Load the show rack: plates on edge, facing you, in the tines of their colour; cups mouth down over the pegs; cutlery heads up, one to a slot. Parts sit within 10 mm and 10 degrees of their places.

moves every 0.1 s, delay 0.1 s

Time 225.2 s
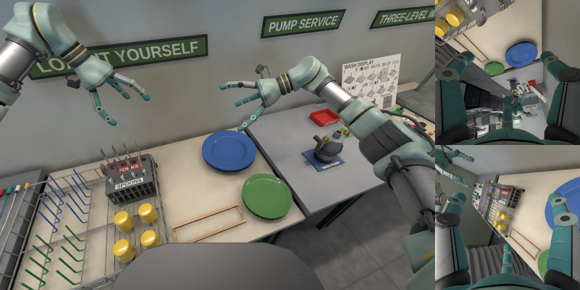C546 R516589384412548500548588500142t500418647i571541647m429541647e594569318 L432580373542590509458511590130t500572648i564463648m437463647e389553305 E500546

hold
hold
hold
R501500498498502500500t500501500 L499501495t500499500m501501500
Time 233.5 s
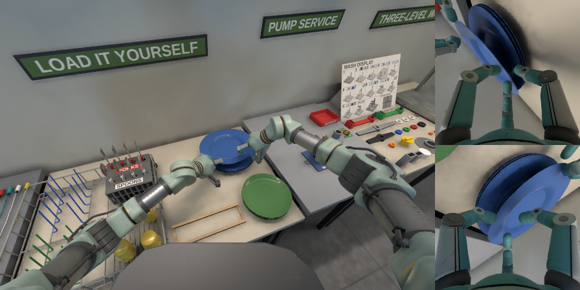C546 R533655393461586532433450555042t500472632i525515632m475515633e589589313 L498659380540561568486578439027t500522647i519489647m481489647e426624287 E500546

L507500515
Rt500502499 L505500510
Rt500501499
hold
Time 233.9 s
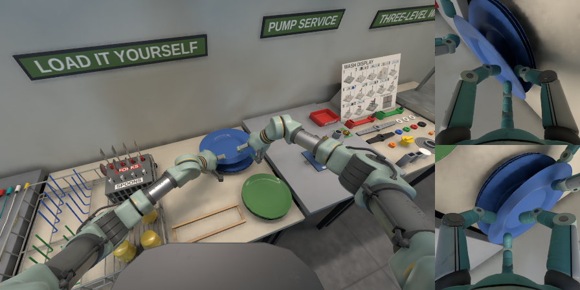C546 R533654393461586532433450555042t500471633i525515632m475515633e589589313 L500659385540562568485577438027t500522647i519489647m481489647e430622292 E500546

hold
L500498499
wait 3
L499500500t500496500i496502500m504502500
L498501500t500495500m504503500
L497502499t500495500i495502500m505503500
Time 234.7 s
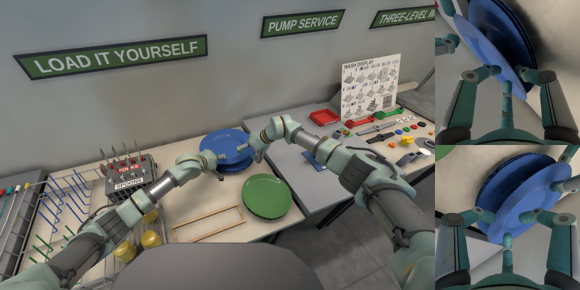C546 R533654393461586532433449555043t500471633i525515632m475515633e589589313 L500659386540562568485577438024t500520647i517490647m483490647e431622292 E500546

L497502498t500495500i495502500m505503500
L498502497t500495500i496503500m505503500
L499501497t500495500i495503500m505503500
L499501497t500495500i495503500m505503500
